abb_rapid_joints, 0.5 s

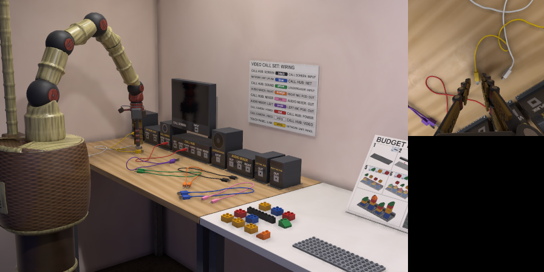R joints -16 28 31 85 -2 35 57, 612 166 864, 2 -1 -100, 63 78 0, 28. Torso joints 245. Base. Camera -859 -1937 1451, 66 72 -21, 74 -68 0
MoveAbsJ [-16.4,27.6,31.2,84.9,-1.9,34.9,57.0], vmax, fine, tool0;
g_MoveTo 28.2;
Set_torso [245.0];
Set_base [0.0,0.0,0.0];

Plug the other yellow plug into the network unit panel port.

MoveAbsJ [-16.9,30.3,32.7,84.1,-0.7,31.4,52.1], vmax, fine, tool0;
g_MoveTo 24.8;
Set_base [0.1,0.1,0.0];
